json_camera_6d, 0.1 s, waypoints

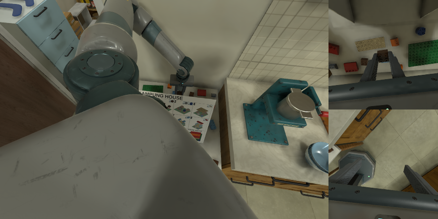R 516 417 363, 0 49 87, 49 76 -43, 128. L 98 -108 872, 1 37 93, -100 -6 4, 31. Base. Head 60 61. Camera 833, 0 -49 -87
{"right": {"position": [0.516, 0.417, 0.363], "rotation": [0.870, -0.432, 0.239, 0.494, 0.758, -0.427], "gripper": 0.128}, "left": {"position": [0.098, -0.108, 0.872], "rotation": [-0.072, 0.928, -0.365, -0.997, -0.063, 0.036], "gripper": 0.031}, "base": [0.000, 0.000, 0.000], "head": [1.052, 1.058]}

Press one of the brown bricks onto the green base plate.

{"right": {"position": [0.517, 0.417, 0.363], "rotation": [0.866, -0.436, 0.246, 0.501, 0.755, -0.424], "gripper": 0.128}, "left": {"position": [0.030, -0.107, 0.905], "rotation": [-0.098, 0.927, -0.361, -0.995, -0.087, 0.045], "gripper": 0.000}, "base": [0.001, 0.000, 0.000], "head": [1.047, 1.056]}
